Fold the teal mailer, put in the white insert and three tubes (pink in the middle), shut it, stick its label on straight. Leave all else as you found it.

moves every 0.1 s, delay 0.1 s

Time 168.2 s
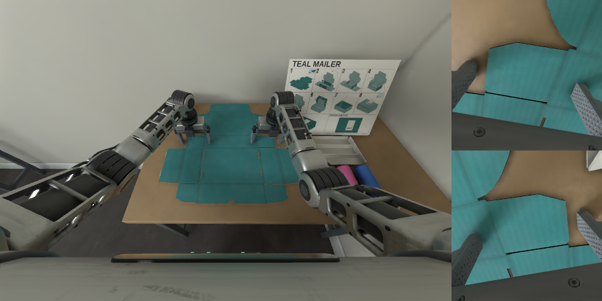C555 R543634353496600500600504500110e556585282 L467634354503600501600497500110e435579288 E500555

hold
R495502501 L503505500
R490498501 L507501500
R487497501 L510500500
R491498500 L511500499
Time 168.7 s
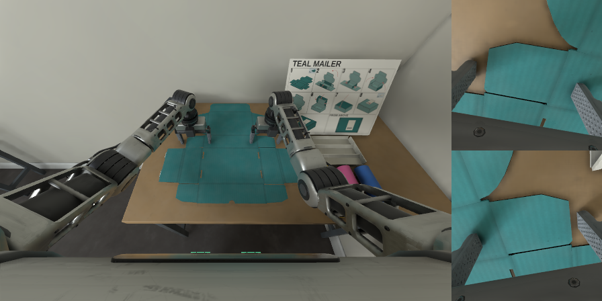C555 R541634352496600500600504500110e554585281 L468633353503600500600497500110e436579287 E500555

R495499498 L507501497
R495500495 L504501494
R494500493 L503501492
R494500492 L503501492
R494499495 L503501494
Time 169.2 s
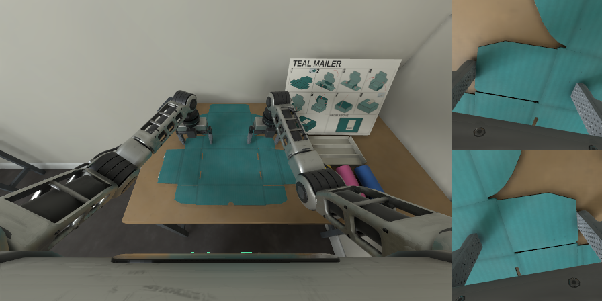C555 R540634350496600500600504499110e554587279 L469633351503600501600497499110e434580286 E500555

hold
hold
hold
R493500501 L506501500
R491500502 L509501501
R490496502 L509497501
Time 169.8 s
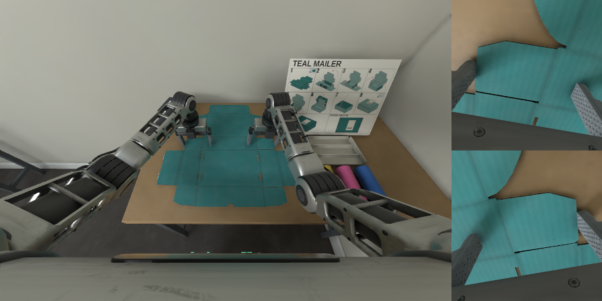C555 R539634350496600500600504499110e554587279 L469633351503600500600497499110e435580286 E500555

R490491501 L509492500
R490488500 L510487500
R490487500 L511485500
R489486500 L512485500
R489486500 L513485500
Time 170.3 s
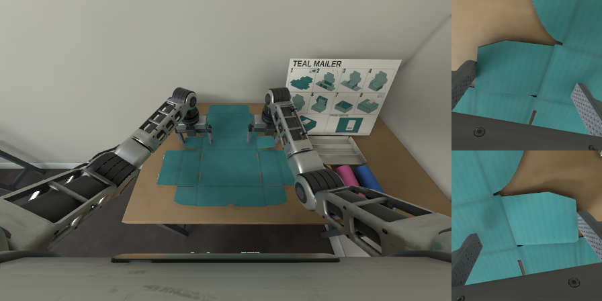C555 R539628350497600500600503499110e553586281 L469629351503600500600497500110e435579287 E500555

R488486500 L514485500
R487488500 L514486500
R487489500 L515488500
R489491500500500503478 L514490500500500496478
R495492500500500507500 L507492500500500492500
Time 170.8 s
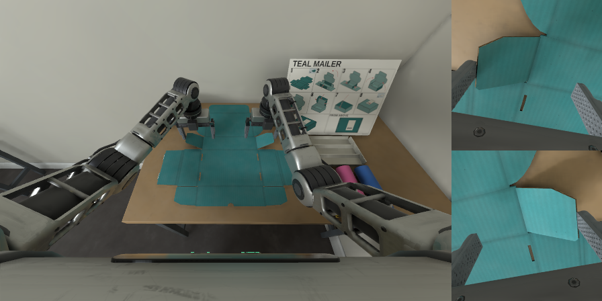C555 R534621350496600500600504500110e551584282 L475621351504600500600496499110e437578288 E500555

R500491500500500513460 L500491500500500487465
R500492499503499517473 L499492500503500483500
R499493499506499520476 L501493500506501480477
R493494499507499520500 L506494499507501480500e484513483
R486496500506499518500 L514495500506501482500
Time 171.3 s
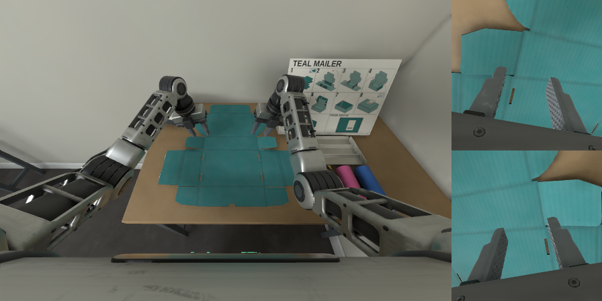C555 R533617350469595506595531502039e553588278 L475617350532595505595469498039e429583282 E500555

R476501500504499513500 L524500500504501487500
R471507500501499507500 L530507500502501493500
R471513500500500503500 L529514500500500497500
R475518500 L524519500
R482520500 L518520499
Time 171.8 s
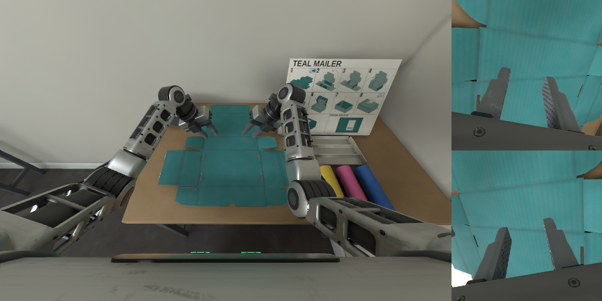C555 R520620350453588509588547504039e547590275 L489620350547588509588453495039e435586280 E500555

R488520500 L513519499
R493516500 L507516500
R496511500 L504512500
R498506500
R500500499 L499500499
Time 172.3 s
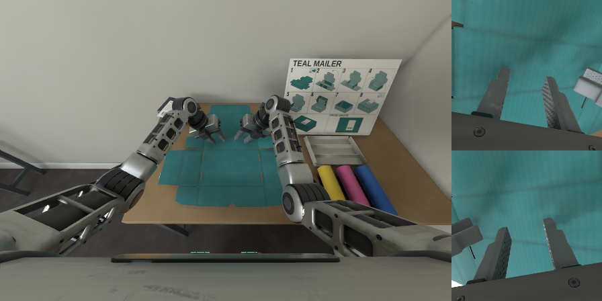C555 R515628350453588509588547504039e545590274 L494629350547588509588453495039e439586279 E500555

R506488493497500498500 L494488493498500502500
R512478485494500496500 L488478485495500504500
R516476480494500495500 L484475480494500505500
R517480477495500494511 L483479477494500506511
R519487472496500493500 L482487473495500507500
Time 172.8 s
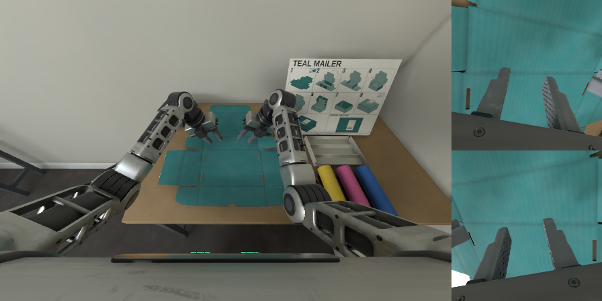C555 R520620343458591503591542501041e547591272 L488620344542591503591458498039e434587278 E500555

R520494468497500492500 L481495468497500508500
R521500465498500492500e519513477 L479500464498500508500
R522504462499500491500e538513475 L477504462499500509500
R522507459499500490500e548510472 L478507461500500510500e473505477
R521509457499500490530e545507470 L480509458500500510530e467500479
